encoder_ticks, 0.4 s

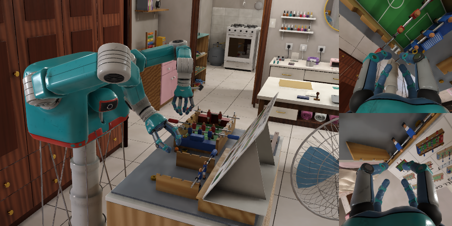R joints 113 31 -107 126 -127 86 -46, 446 -90 164, 77 -14 -63, 62 -7 78, 44, tips 0 -29 123, 28 0 123, 0 29 123, -29 0 123. L joints 75 81 -67 133 -83 87 70, 337 290 155, 0 2 -100, 100 3 0, 27, tips 0 20 123, 20 0 123, 0 -20 123, -20 0 123. Torso joints 489. Base. Camera 852 -1131 675, -36 87 -33, 92 39 4
3337,2402,830,3478,607,3021,1526,44,0,-29,123,28,0,123,0,29,123,-29,0,123,2906,2966,1285,3558,1104,3032,2845,27,0,20,123,20,0,123,0,-20,123,-20,0,123,489,0,0,2048

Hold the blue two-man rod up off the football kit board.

3377,2306,740,3440,556,3030,1348,44,0,-29,123,29,0,123,0,28,123,-29,0,123,2906,2966,1285,3558,1104,3032,2845,27,0,20,123,20,0,123,0,-20,123,-21,0,124,489,0,0,2048
